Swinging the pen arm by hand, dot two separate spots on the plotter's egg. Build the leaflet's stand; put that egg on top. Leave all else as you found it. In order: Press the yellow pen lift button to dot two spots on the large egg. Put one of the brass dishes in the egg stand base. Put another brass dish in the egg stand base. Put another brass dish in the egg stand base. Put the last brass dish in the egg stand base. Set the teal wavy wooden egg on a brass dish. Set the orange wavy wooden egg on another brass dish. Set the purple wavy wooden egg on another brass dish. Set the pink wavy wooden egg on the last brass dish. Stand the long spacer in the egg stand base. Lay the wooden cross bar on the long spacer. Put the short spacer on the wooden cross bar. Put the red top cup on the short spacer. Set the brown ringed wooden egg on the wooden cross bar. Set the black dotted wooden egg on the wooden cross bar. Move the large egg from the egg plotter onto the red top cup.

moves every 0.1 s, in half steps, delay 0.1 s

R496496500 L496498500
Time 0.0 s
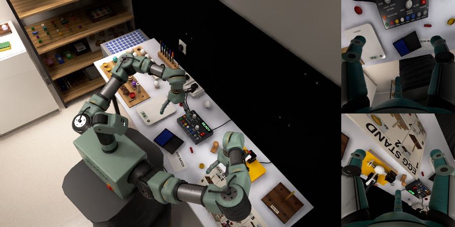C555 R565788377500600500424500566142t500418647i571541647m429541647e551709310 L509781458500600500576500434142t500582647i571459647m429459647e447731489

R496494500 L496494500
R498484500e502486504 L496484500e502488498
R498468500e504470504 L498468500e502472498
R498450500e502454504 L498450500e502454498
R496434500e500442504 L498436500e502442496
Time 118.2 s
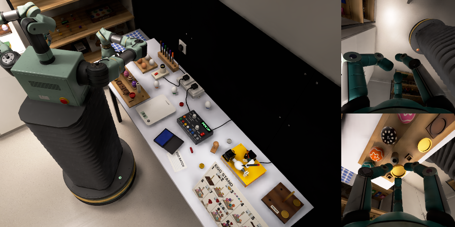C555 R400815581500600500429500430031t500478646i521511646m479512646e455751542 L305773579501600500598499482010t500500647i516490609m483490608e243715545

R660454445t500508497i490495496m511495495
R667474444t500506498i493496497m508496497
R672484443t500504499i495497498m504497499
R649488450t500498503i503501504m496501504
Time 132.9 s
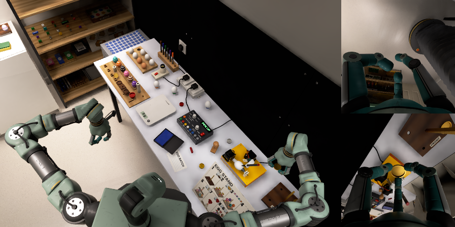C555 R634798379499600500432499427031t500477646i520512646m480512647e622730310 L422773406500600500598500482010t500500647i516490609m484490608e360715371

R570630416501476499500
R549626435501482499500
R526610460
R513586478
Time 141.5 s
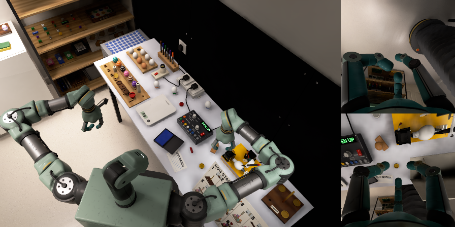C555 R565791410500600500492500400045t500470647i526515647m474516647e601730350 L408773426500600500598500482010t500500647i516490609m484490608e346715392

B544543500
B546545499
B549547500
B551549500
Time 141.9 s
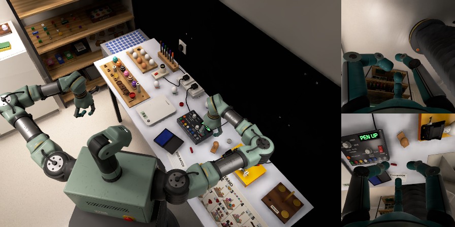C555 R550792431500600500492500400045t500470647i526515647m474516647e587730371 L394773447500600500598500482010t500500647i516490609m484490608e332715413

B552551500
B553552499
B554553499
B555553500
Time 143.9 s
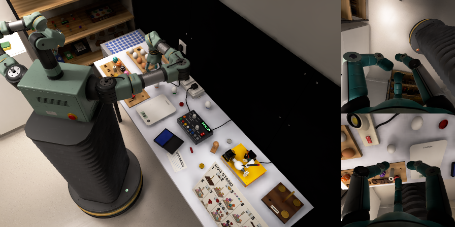C555 R476791540500600500491500400045t500470647i526515647m474516647e513730480 L320773557501600500598499481010t500500647i516490609m483490608e258715523

B509509500
B505505500
hold
hold
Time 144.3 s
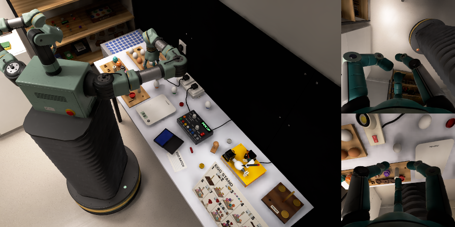C555 R473791545500600500491500400045t500470647i526515647m474516647e510730484 L317773562501600500598499481010t500500647i516490609m484490608e255715528

hold
hold
hold
hold
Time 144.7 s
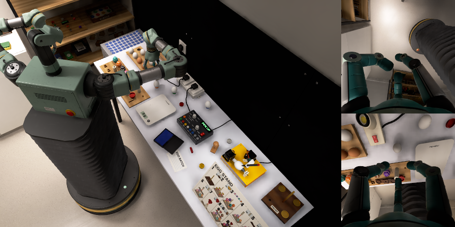C555 R473791545500600500491500400045t500470647i526515647m474516647e510730485 L317773562500600500598500481010t500500647i516490609m484490608e255715528

hold
hold
R484502504500506500500t500502500i498499500m502498500
R467508511499514499500t500510500i495497500m505496500
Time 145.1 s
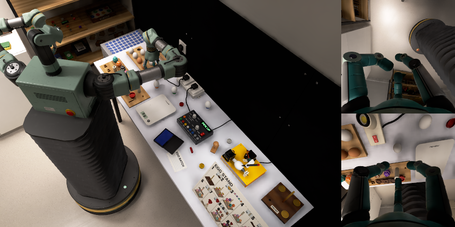C555 R473791545500600500491500400045t500470647i526515647m474516647e510730485 L317773562500600500598500481010t500500647i516490609m484490608e255715528

R439520523499528496500t500510500
R414528533497540494500t500505500i495497500m505497500
R386538544498552491500t500503500i495497500m505497500
R366544552496562490500i497499499m503498499
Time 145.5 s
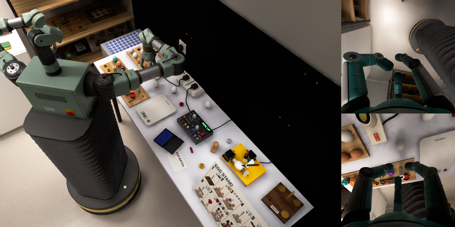C555 R466794548502600499480499402031t500479647i522513647m478512647e506732491 L317773562500600500598500481010t500500647i516490609m484490608e255715528

R352548557498568489500t500506498i494496497m507496497
R344550558499572487500t500501500i498499500m502499500
R342552558499572487500t500499500
R342552558499572487500
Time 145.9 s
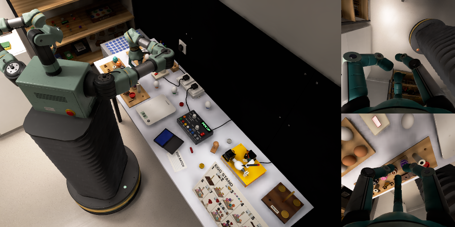C555 R445801557506600496448500414021t500482646i516509645m484509646e492739509 L317773562500600500598500481010t500500647i516490609m484490608e255715528

R343552559502572487500
R347550558502570487500e333538584
R360546552502564487500e340530568
R378542544503556489500e352520554
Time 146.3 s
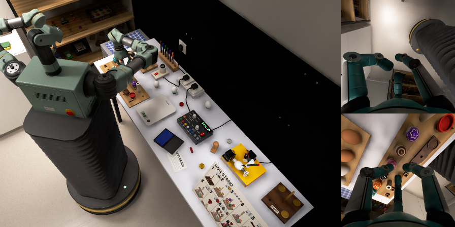C555 R421810566511599492420504440024t500480646i517510647m483510647e468746525 L317773562500600500598500481010t500500647i516490609m484490608e255715528

R412540531503542492500e388512534
R444538519503526494500
R473526509503514497500
R489514502
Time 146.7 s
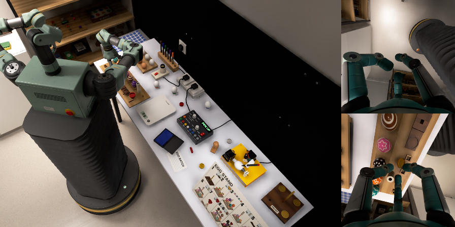C555 R405817572514598489408509462024t500480646i517510647m483510647e449749531 L317773562500600500598500481010t500500647i516490609m484490608e255715528

hold
hold
hold
hold
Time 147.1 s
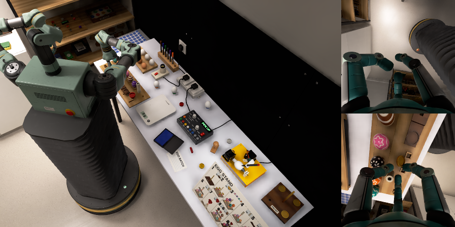C555 R404819573514598490407510465024t500480646i517510647m483510647e447749531 L317773562500600500598500481010t500500647i516490609m484490608e255714528

R503510497
R504522496
R506532497500502500500
R504536496
R506536497
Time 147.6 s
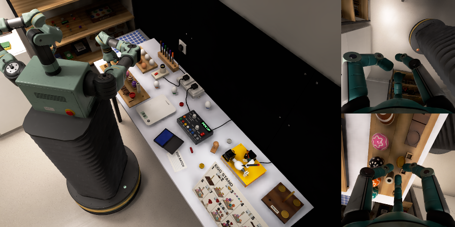C555 R404822572514598489407510465024t500480646i517510647m483510647e447751531 L317773562500600500598500481010t500500647i516490609m484490608e255715528

R504536496500502500500
R504532496
R503528497
R503526497
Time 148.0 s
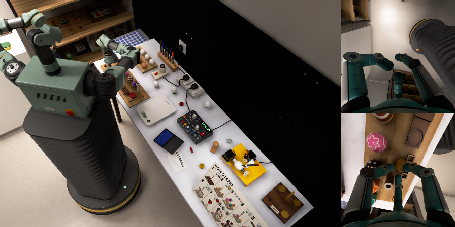C555 R404827572514598489407510466024t500480646i517510647m483510647e446755530 L317773562500600500598500481010t500500647i516490609m484490608e255715528

R503522497
R503514497
R503506497
hold
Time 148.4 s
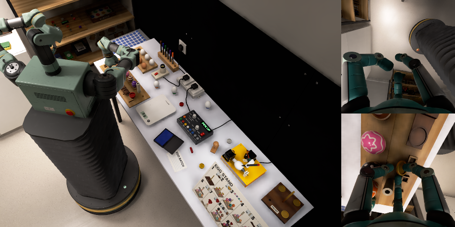C555 R405831572514598489406510466024t500480646i517510647m483510647e445757529 L317773562500600500598500481010t500500647i516490609m484490608e255715528

hold
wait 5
Rt500504500i495497500m505497500
hold
R503496497t500504500m506497499
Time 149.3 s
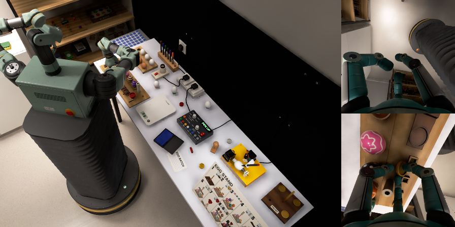C555 R405832572514598489407510466022t500481646i517510647m484509647e445757529 L317773562500600500598500481010t500500647i516490609m484490608e255715528

Rt500505500i495497499m506497499
Ri495497500m505497500
Rt500505500i499500500m501500500
Rt500502498i495497497m504498497
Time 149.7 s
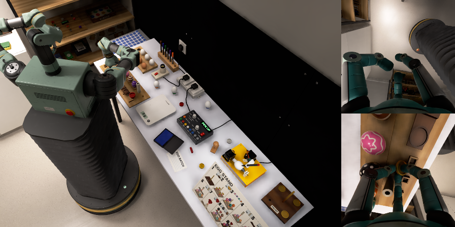C555 R405832572514598489406510466012t500486647i512507647m489506647e445757529 L317773562500600500598500481010t500500647i516490609m484490608e255715528

Rt500505496i491495494m509496494
R502500496t500507495i487492492m512494492
Ri488493493m510495494
R501492499t500506498m509497496
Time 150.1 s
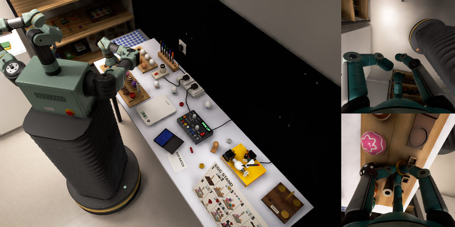C555 R405832572514598489406510466008t500488645i512507647m491504645e445757529 L317773562500600500598500481010t500500647i516490609m484490608e255715528

R501480499m508499497
R500468500
R500460500i487494493
R499454499i487493493m507500497
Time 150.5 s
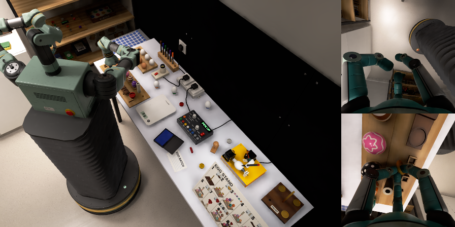C555 R405830572514598489407510466004t500490644i511506646m493502644e445756530 L317773562500600500598500481010t500500647i516490609m484490608e255715528

R500452497t500501500i490495495m504502499
R499452499
R499454499
R499462499m505503499
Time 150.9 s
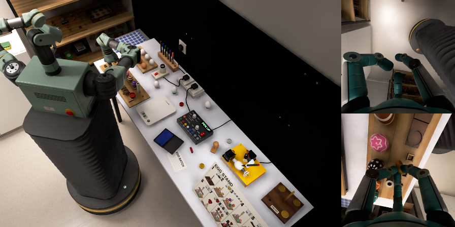C555 R405823573514598489407510466004t500490645i511506646m493503644e447752531 L317773562500600500598500481010t500500647i516490609m484490608e255715528

hold
hold
Ri492496496m505498498
R502496496
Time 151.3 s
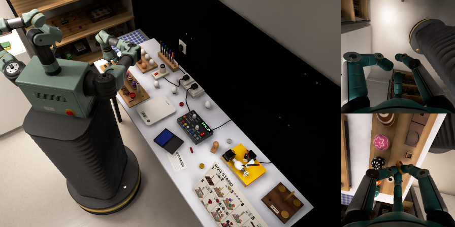C555 R404819573514598489406510466004t500490645i511506646m493503645e447749531 L317773562500600500598500481010t500500647i516490609m484490608e255715528

hold
hold
R510490496497486497500
R519482494495472494500
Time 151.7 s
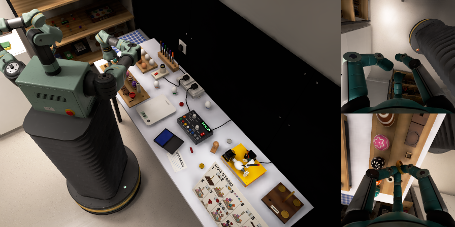C555 R404819573514598489407510466004t500490645i511506647m493502645e447749531 L317773562500600500598500481010t500500647i516490609m484490608e255715528

R527472491492452491500
R533466489488440490500
R537464488485430489500
R540462488484428488500
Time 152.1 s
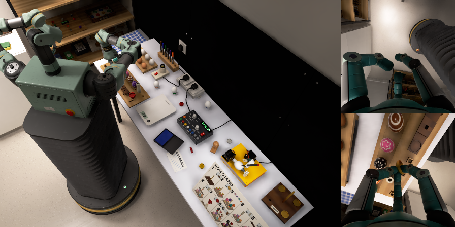C555 R408816572520597489415512448004t500490645i511506647m493502645e448745532 L317773562500600500598500481010t500500647i516490609m484490608e255715528

R543460488482426489500
R543460488481426491500
R542460486479426492500
R542462486478428490500
